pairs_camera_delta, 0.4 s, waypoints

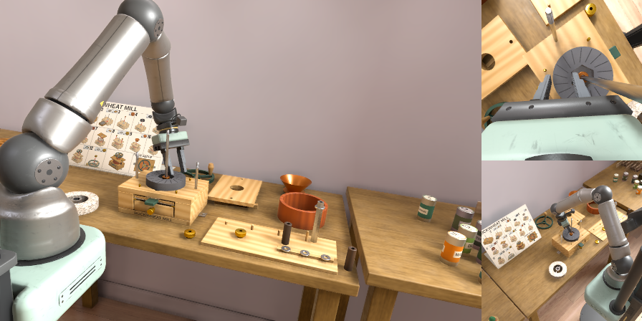R -206 31 1105, 20 98 1, -67 15 -73, 42. Base. Camera 499, 10 -95 -30

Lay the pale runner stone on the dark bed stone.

position x=-16 y=-44 z=+1 rotation rx=+0.0 ry=+0.4 rz=+0.1 grip=-5
